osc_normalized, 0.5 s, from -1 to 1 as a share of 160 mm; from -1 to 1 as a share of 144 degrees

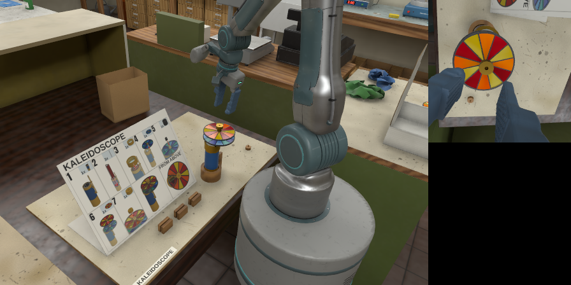R 438 -131 319, 22 -7 -97, 98 -2 22, 40. Camera -224 640 849, 54 -62 -57, -73 -68 5

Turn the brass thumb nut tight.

[-0.039, 0.010, 0.228, -0.016, -0.053, 0.000, 0.10]
